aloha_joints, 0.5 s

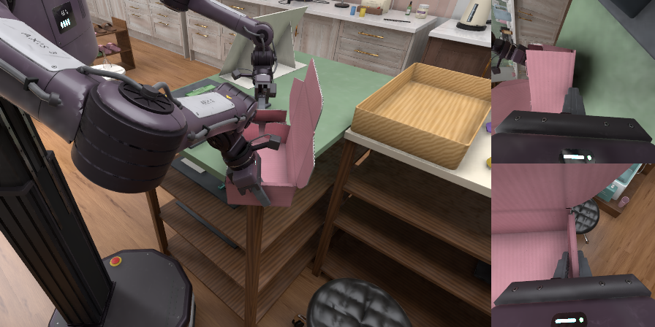R joints 66 30 -99 95 -57 -48 151, 503 -93 25, 45 -6 -89, -11 -99 1, 16. L joints 63 46 -85 57 -63 44 95, 524 217 71, -7 -78 -62, 6 62 -78, 0. Torso joints 850. Base. Camera 417 -625 544, 6 79 -61, 100 -6 1
[1.094, 0.795, -1.479, 0.993, -1.107, 0.759, 1.655, 0.00, 1.143, 0.524, -1.721, 1.656, -0.987, -0.831, 2.629, 0.15, 0.850, 0.000, 0.000, 0.000]

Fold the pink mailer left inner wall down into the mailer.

[1.077, 0.806, -1.406, 1.115, -1.103, 0.719, 1.732, 0.42, 1.138, 0.453, -1.700, 1.615, -1.051, -0.850, 2.679, 0.05, 0.850, 0.000, 0.000, 0.000]
